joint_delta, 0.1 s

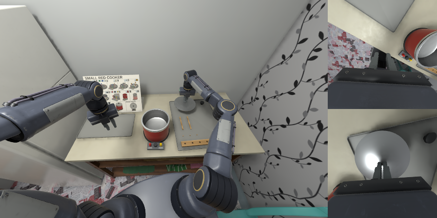R joints 33 69 72 47 -82 95 25, 634 -348 899, 0 0 -100, -26 -97 0, 4. L joints -28 15 -12 100 -17 72 36, 414 159 1040, -1 0 -100, 24 -97 0, 22. Torso joints 490. Base. Head -14 47. Camera 51 -21 1503, 66 -17 -74, -25 -97 0

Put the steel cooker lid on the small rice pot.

R480462501495526535499496 B500500500
